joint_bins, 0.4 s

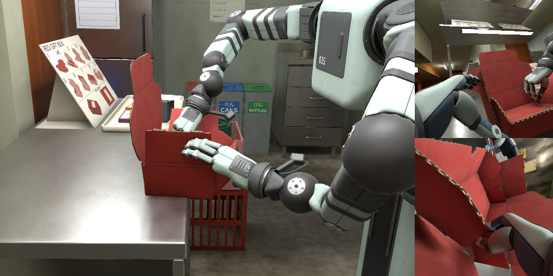R joints 86 64 64 126 17 24 -123, 437 -160 880, 36 -8 -93, 40 91 7, 0, tips 14 35 103, 17 45 105, 3 43 104, -10 41 101. L joints 62 50 40 123 -73 4 -103, 383 66 934, 38 -81 -45, -73 4 -68, 81, tips 12 24 95, 17 -102 96, 4 -103 97, -11 -104 94. Torso joints 773. Base. Camera 499 829 1244, -13 -94 -31, -99 13 2

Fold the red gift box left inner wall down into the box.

127 129 127 128 125 129 126 0 127 127 129 128 127 127 128 128 128 128 128 128 128 128 128 128 128 128 128 255 128 128 128 128 128 128 128 128 128 128 128 128 128 128 128 128
